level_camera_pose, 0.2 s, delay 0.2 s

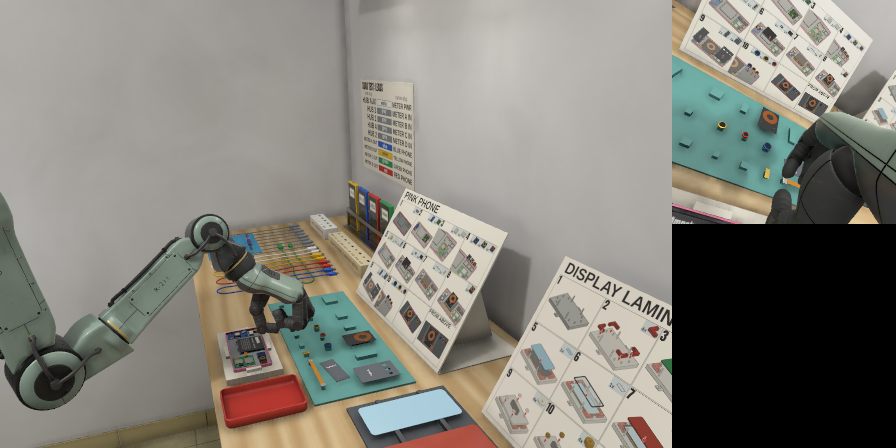R -131 535 1001, 2 100 0, 100 -2 6, 7, tips 22 36 129, 24 73 131, 8 52 89, -14 48 80. Camera 603, -2 29 96, 100 5 0
R467634500502600500600498506007t500500500i500500500m500500500r500500500

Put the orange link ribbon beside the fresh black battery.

R475636497502600500599498513005t500502501i500499500
